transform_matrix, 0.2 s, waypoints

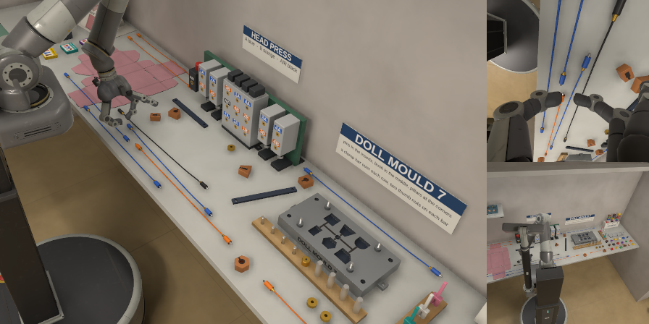R 365 135 79, 15 -17 -97, 94 32 9, 18, tips 0 -22 158, 30 124 157, 0 20 160, -30 124 157. Base. Camera -28 -1224 1107, 42 62 -66, 86 -51 6
matrix: -0.299 0.943 0.149 0.365 0.932 0.322 -0.168 0.135 -0.207 0.088 -0.974 0.079; gripper: 0.018; thumb: 0.000 -0.022 0.158; index: 0.030 0.124 0.157; middle: 0.000 0.020 0.160; ring: -0.030 0.124 0.157
base: 0.000 0.000 0.000

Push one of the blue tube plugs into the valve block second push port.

matrix: -0.297 0.944 0.146 0.361 0.932 0.319 -0.170 0.139 -0.207 0.086 -0.975 0.042; gripper: 0.019; index: 0.030 0.125 0.157; ring: -0.030 0.125 0.157
